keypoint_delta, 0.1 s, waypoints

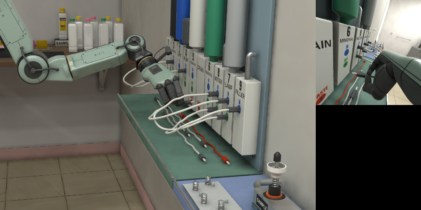R 80 449 1623, 45 89 -11, 24 -24 -94, 0, tips 22 42 129, 25 62 130, 8 54 76, -13 52 67. Camera 552, 0 26 96, 100 -2 0

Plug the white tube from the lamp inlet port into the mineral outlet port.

R518498506505496482498496481t501508497i501494497m500500500r500499501
